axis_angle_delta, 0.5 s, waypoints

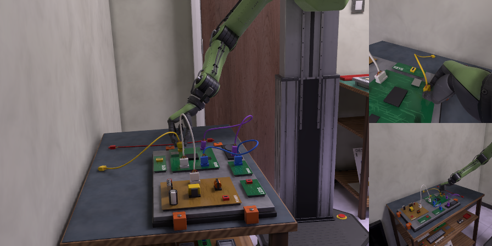R 386 -595 841, 39 -1 -92, 0 -100 1, 4, tips 21 34 124, 15 62 125, 7 45 63, -10 43 56. Base. Camera 1671 -613 1271, -96 3 -27, 4 100 -5

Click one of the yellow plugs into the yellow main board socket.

position: -0.2 -0.2 -0.2; rotation: -0.21 -0.13 0.97 12.9; gripper: 0.0; thumb: -0.7 1.9 -0.7; index: 0.3 -2.1 -0.8; middle: 0.0 0.0 0.0; ring: 0.0 0.0 0.0
base: 0.0 0.0 0.0
